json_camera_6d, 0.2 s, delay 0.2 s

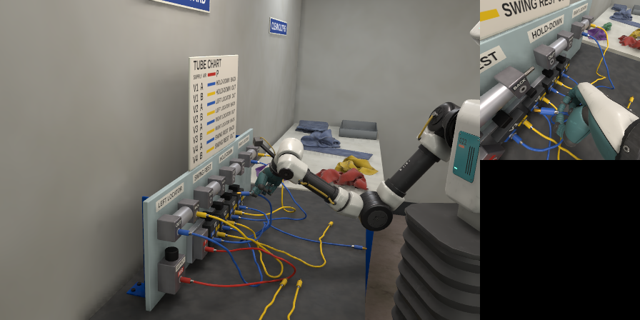R 38 123 1400, -54 84 9, 3 -9 100, 0, tips 17 36 105, 19 51 108, 6 45 63, -10 43 56, -22 42 51. Base. Camera 1510, 3 -96 -26
{"arm": {"position": [0.038, 0.123, 1.400], "rotation": [-0.842, -0.539, -0.021, 0.033, -0.091, 0.995], "gripper": 0.000, "thumb": [0.017, 0.036, 0.105], "index": [0.019, 0.051, 0.108], "middle": [0.006, 0.045, 0.063], "ring": [-0.010, 0.043, 0.056], "little": [-0.022, 0.042, 0.051]}, "base": [0.000, 0.000, 0.000]}

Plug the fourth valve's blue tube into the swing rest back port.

{"arm": {"position": [0.019, 0.110, 1.404], "rotation": [-0.756, -0.612, 0.231, 0.341, -0.068, 0.938], "gripper": 0.000, "thumb": [0.019, 0.048, 0.100], "index": [0.022, 0.038, 0.099], "middle": [0.006, 0.046, 0.062], "ring": [-0.010, 0.043, 0.056], "little": [-0.022, 0.043, 0.050]}, "base": [0.000, 0.000, 0.000]}
